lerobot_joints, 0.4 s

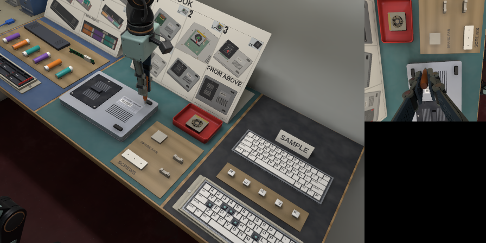R joints -13 42 -38 95 28 51 41, 544 -143 134, 2 -6 -100, -97 -24 0, 11. Torso joints 371. Base. Camera 21 -596 739, 59 35 -73, 59 -80 9
{"j1.pos": -13.2, "j2.pos": 41.6, "j3.pos": -38.4, "j4.pos": 95.2, "j5.pos": 27.9, "j6.pos": 51.3, "j7.pos": 41.2, "grip.pos": 8, "t1.pos": 370.7, "forward.pos": 0.0, "left.pos": 0.0, "turn_left.pos": 0.0}

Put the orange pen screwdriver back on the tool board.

{"j1.pos": 7.0, "j2.pos": 39.1, "j3.pos": -26.4, "j4.pos": 92.8, "j5.pos": 21.6, "j6.pos": 49.9, "j7.pos": -6.6, "grip.pos": 4, "t1.pos": 370.4, "forward.pos": -0.1, "left.pos": 0.1, "turn_left.pos": 0.0}
